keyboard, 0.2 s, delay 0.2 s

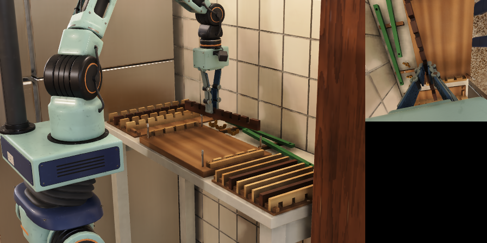R 78 480 1728, 1 100 -2, -78 0 -62, 11. Base. Camera 590, -1 29 96, 100 3 0

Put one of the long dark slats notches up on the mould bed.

> f17 s1 x11
